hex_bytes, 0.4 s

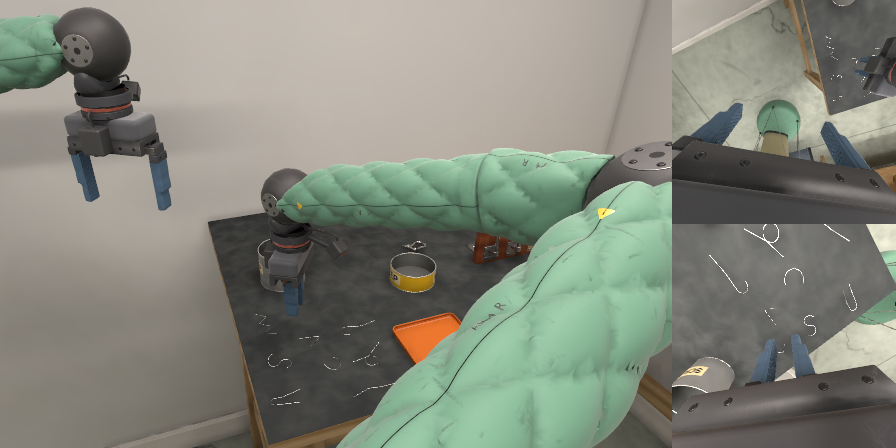R -75 535 698, 0 100 -1, -20 -1 -98, 22. L -306 302 649, 0 100 0, 97 0 -25, 110. Camera 631, 0 47 88, 100 1 0

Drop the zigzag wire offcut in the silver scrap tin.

5F778FA5C815805B51CDD7FF7F4801800800800000
